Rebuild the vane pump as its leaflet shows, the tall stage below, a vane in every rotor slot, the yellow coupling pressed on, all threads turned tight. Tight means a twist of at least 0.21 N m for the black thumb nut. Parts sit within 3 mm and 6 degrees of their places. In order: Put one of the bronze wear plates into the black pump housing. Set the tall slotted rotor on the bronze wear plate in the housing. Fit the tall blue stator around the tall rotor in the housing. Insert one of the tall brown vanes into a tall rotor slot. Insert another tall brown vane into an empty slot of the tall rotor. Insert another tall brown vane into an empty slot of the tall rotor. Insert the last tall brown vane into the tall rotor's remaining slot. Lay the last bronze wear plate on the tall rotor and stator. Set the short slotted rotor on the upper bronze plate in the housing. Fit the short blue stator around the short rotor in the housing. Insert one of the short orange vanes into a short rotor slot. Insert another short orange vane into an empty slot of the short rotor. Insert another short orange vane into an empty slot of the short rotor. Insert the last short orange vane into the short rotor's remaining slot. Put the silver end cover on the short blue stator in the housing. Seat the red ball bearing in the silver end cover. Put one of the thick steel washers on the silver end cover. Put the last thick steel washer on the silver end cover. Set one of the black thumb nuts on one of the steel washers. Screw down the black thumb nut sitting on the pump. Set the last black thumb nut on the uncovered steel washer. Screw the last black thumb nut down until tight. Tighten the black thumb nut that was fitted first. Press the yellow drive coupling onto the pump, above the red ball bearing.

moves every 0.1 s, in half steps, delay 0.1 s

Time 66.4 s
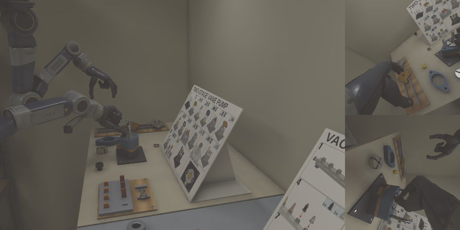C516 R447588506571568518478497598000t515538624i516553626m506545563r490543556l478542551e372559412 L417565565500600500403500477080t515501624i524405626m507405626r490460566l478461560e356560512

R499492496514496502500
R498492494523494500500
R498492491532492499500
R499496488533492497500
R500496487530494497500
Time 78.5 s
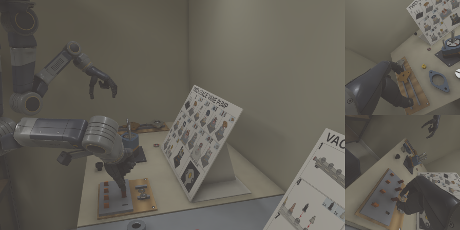C516 R461601427524596512480493598005t515532624i516561626m506543575r490540566l478539559e385560414 L417565565500600500403500477080t515501624i524405626m507405626r490460566l478461560e356560512

hold
R497510500
R497520502
R497520502502498499500
R499514498
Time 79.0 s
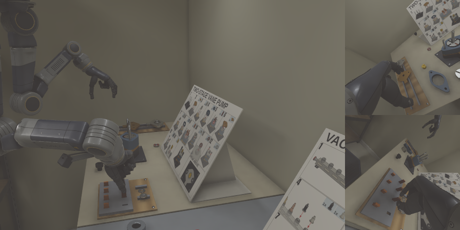C516 R461603427523596512480493598005t515532624i516561626m506543575r490540566l478539559e385560414 L417565565500600500403500477080t515501624i524405626m507405626r490460566l478461560e356560512

R499506498
hold
Rt500504500i501494500
Rt500505500
Rt500505500i501493500
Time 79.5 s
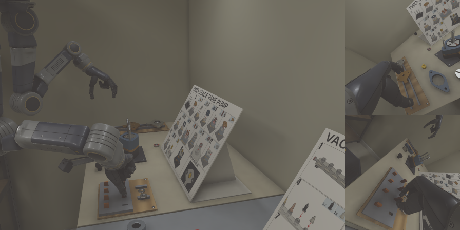C516 R461605427524596513479492597002t515534624i516559626m506543575r490540566l478539559e385560414 L417565565500600500403500477080t515501624i524405626m507405626r490460566l478461560e356560512

Rt500505500i501493499
Rt500505500
Rt500503499
Rt501507497i501492497m500500498r500500499l501501499
Rt501511495i502488495m500500497r500500497l501501497
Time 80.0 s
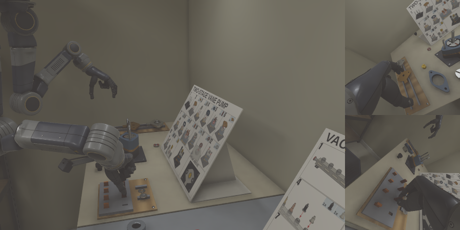C516 R461605427524596513479492597000t515537625i517554626m506543575r490540566l478539559e385560414 L417565565500600500403500477080t515501624i524405626m507405626r490460566l478461560e356560512

Ri502488495m500500497
R499496498t501512496m500500497r500500497l501500497
R499478498m500500497r500500497
R498456501500502500500m500500497l500500498
R499432508500506500500m500500497r500500497l500500498
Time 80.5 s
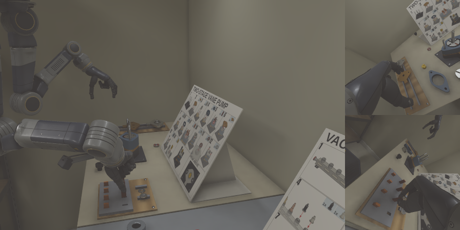C516 R461601427524596513479492597000t515538624i517553625m506543569r490540561l479539555e385560414 L417565565500600500403500477080t515501624i524405626m507405626r490460566l478461560e356560512

R500414520500510497500
R503420543502520496500m500500497r500501497l500501498
R506436564502530496500
R507446578502536493500t502512496m500500497r500501498l500501498
R508450587503540490500
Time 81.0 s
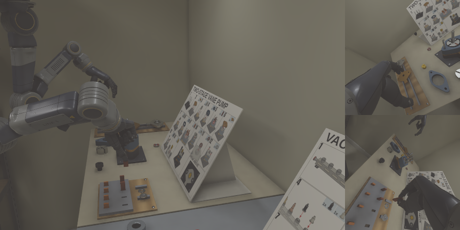C516 R462582438529595508498492600000t515538624i517553625m506544565r490541558l478540552e382560415 L417565565500600500403500477080t515501624i524405626m507405626r490460566l478461560e356560512

R508450590503544490500
R506450591503546490500m500501499r500501499l500501499
R503454593503546490500
R500458598503548490500
R494464600503550488500i501489496m500501499r499501499
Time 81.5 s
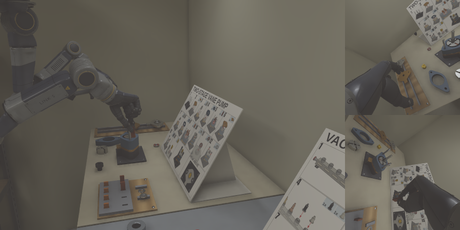C516 R465568464537593495539489592000t515538624i517553625m506544563r490542556l478542551e377560413 L417565565500600500403500477080t515501624i524405626m507405626r490460566l478461560e356560512

R488470603503552488500
R482478605503552488500
R476486604503554488500
R471494600505554486500
R468500597506554488500
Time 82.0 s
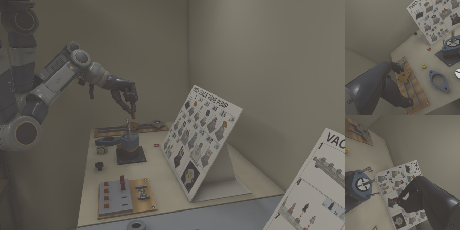C516 R459562495541588476579479558000t515538624i516553626m506545562r490543556l478542550e401557424 L417565565500600500403500477080t515501624i524405626m507405626r490460566l478461560e356560512

R468510590504550489500
R471520577503542490500
R477536555504532495500
R485550534503520498500
R493556513502510499500
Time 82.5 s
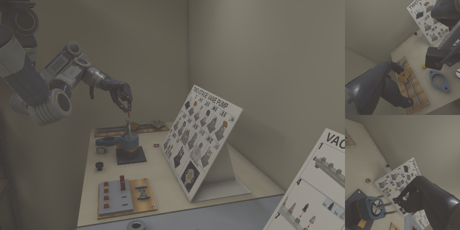C516 R453569513537586464592472527000t515538624i516553626m506545562r490543556l478542550e409549445 L417565565500600500403500477080t515501624i524405626m507405626r490460566l478461560e356560512

R496556501
R498554497
R500550497
R499530498
hold
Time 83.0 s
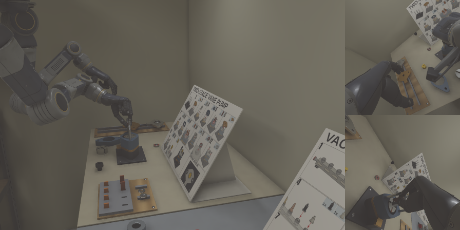C516 R453583514536586463593472525000t515538624i516553626m506545562r490543556l478542550e406549447 L417565565500600500403500477080t515501624i524405626m507405626r490460566l478461560e356560512

R499500498
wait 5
R498498497
hold
hold
R498502497500498500500
R496506498
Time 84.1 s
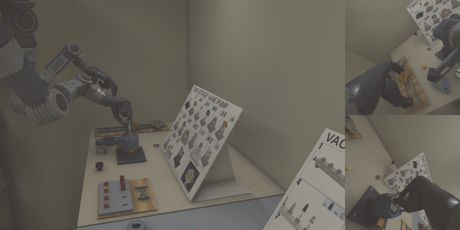C516 R453584514536586464593472525000t515538624i516553626m506545562r490543556l478542550e406549447 L417565565500600500403500477080t515501624i524405626m507405626r490460566l478461560e356560512

R498508497502498499500
R499508498501500502500
R502504499497504515500
R504500499493506528500
R506500501490506533500
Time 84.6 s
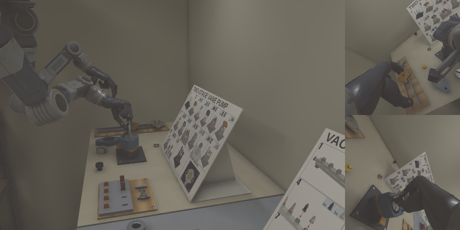C516 R452586514532587463594476525000t515538624i516553626m506545562r490543556l478542550e406549447 L417565565500600500403500477080t515501624i524405626m507405626r490460566l478461560e356560512

R504500502491506532500
R500500503497504520500
hold
R498500497502498499500
R500502497
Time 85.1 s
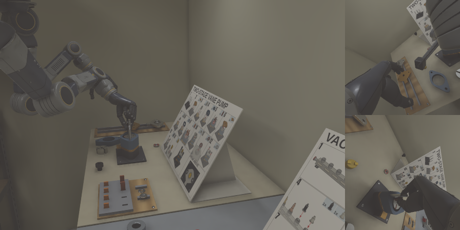C516 R453586515511590457598498522000t515538624i516553626m506545562r490543556l478542550e409544452 L417565565500600500403500477080t515501624i524405626m507405626r490460566l478461560e356560512

R500502497502500499500
hold
hold
hold
hold
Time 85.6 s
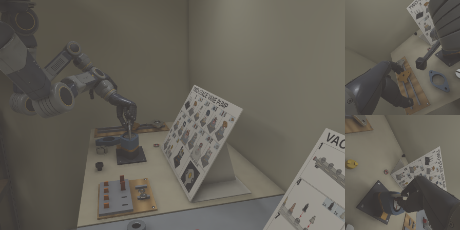C516 R453587514512590458597497522000t515538624i516553626m506545562r490543556l478542550e409545452 L417565565500600500403500477080t515501624i524405626m507405626r490460566l478461560e356560512

R499502498502498496500
R500506497504498495500
R500504493502498493500
R501502492502498493500
R501502494
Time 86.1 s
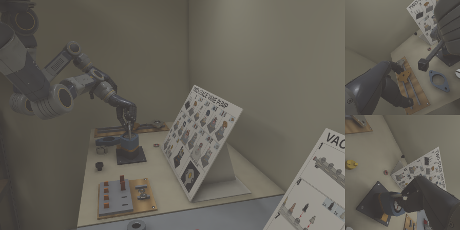C516 R453588514516590460597493523000t515538624i516553626m506545562r490543556l478542550e408546450 L417565565500600500403500477080t515501624i524405626m507405626r490460566l478461560e356560512

Rt502509497i502491497
Rt501503499i501497499
Rt500499500i500501500
Rt500498500i499502500
Rt500497500i499503500
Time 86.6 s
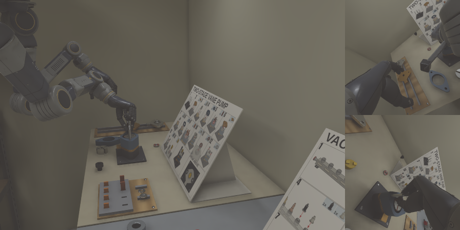C516 R454588514517590460597492524000t515537624i517554626m506545562r490543556l478542550e408547449 L417565565500600500403500477080t515501624i524405626m507405626r490460566l478461560e356560512

Rt500497500i499504500
hold
Rt500499500i499504500m500499504r500500503l500499503
Ri500502500r500499503
Rm500499507r500498507l501498506
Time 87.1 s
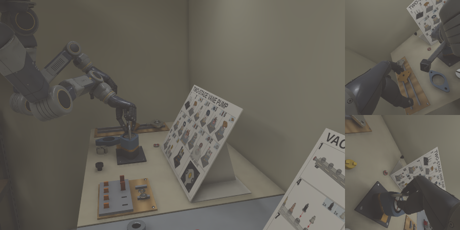C516 R454588514517590460597492524003t515534624i516558626m506545563r490542556l478542551e408547449 L417565565500600500403500477080t515501624i524405626m507405626r490460566l478461560e356560512

Rm500500504r500499504l501499503
Rl501498503
Rm500500502r500500502l501499503
R498492497m500500502
R498454497m500500502r500500502
